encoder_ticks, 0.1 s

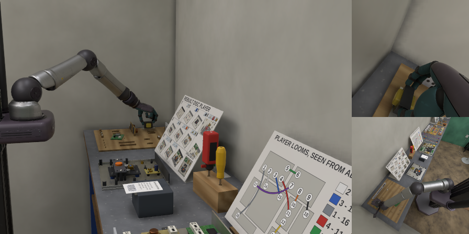R joints -42 72 6 52 109 -29 -79, 654 498 874, 18 19 -96, 98 0 19, 43, tips 15 16 125, 23 75 125, 6 74 125, -9 41 57, -21 40 52. Torso joints 719. Base. Camera 223 -1646 1368, 26 94 -21, 96 -26 1
1566,2865,2112,2636,3293,1715,1151,43,15,16,125,23,75,125,6,74,125,-9,41,57,-21,40,52,719,0,0,2048

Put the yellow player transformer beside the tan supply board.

1579,2780,2117,2714,3299,1715,1139,29,16,37,121,22,64,123,6,63,122,-10,42,56,-21,41,51,719,0,0,2048
